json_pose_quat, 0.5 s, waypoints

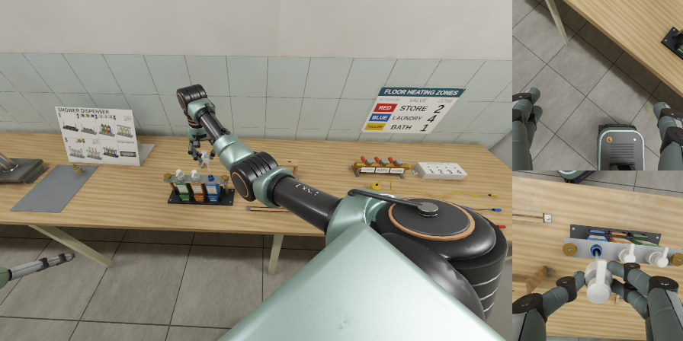R 674 -199 1088, 0 3 -100, 48 88 3, 22, tips 0 -21 144, 12 18 146, -12 18 146. L 501 302 1124, 42 -6 -91, -2 -100 5, 126, tips 0 75 145, 12 -74 147, -12 -74 147. Base. Head -35 47. Camera 120 -45 1594, 55 -39 -73, -58 -82 0
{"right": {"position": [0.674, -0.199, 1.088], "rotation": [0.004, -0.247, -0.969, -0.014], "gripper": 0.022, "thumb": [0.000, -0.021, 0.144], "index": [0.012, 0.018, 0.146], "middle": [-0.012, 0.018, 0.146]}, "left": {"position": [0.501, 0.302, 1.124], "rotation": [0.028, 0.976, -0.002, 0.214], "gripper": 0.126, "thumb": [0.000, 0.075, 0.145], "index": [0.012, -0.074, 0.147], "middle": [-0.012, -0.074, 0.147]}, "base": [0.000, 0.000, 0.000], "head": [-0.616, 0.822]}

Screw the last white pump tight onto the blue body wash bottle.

{"right": {"position": [0.675, -0.198, 1.019], "rotation": [-0.002, -0.266, -0.964, 0.001], "gripper": 0.007, "thumb": [0.000, -0.002, 0.137], "index": [0.012, 0.002, 0.140], "middle": [-0.012, 0.003, 0.140]}, "left": {"position": [0.501, 0.303, 1.123]}, "head": [-0.613, 0.820]}
